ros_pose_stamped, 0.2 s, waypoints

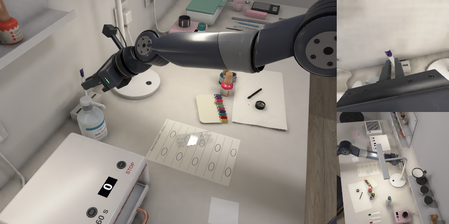R 678 519 106, 48 66 -57, 78 -63 -7, 12. Camera 81 551 551, 65 -28 -70, -40 -92 0
pose: {position: {x: 0.6776, y: 0.5192, z: 0.1065}, orientation: {x: -0.807, y: -0.367, z: -0.403, w: 0.228}}
gripper: {position: 0.0125}

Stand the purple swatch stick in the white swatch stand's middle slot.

pose: {position: {x: 0.6799, y: 0.5218, z: 0.0992}, orientation: {x: -0.807, y: -0.367, z: -0.402, w: 0.228}}
gripper: {position: 0.0117}
